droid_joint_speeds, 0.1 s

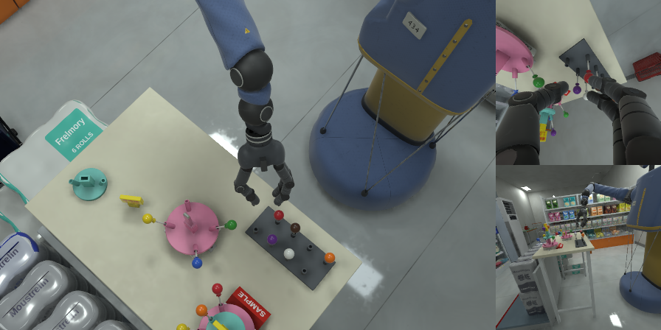R joints 125 41 -124 125 -39 0 33, 712 -64 1008, 31 43 -85, -77 64 4, 33, tips 0 -29 177, 15 27 178, -15 27 178. Torso joints 618. Base. Camera 1018 132 2260, -26 -21 -94, -66 75 1

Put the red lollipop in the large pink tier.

[-0.02, -0.04, 0.00, 0.09, 0.07, -0.11, -0.18, 0.78, 0.000, 0.000, 0.000, 0.000, 0.000, 0.000, 0.000, 0.000, 0.000, -0.002, 0.000, 0.000, 0.00]
